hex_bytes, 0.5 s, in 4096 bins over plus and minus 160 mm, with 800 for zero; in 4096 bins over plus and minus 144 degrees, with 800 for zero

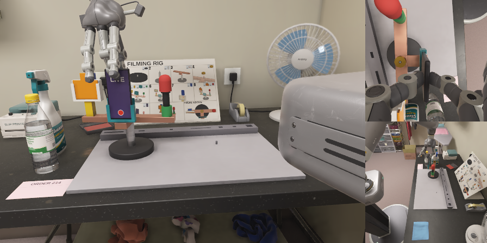R -175 63 651, 14 99 -10, -11 -8 -99, 1, tips 0 -13 174, 30 101 174, 0 11 178, -30 95 176. Camera 330, -1 30 95, 100 2 0

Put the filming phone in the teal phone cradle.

80C8067BE800800800F3580067C8BD8007B182F800A2C945800800800
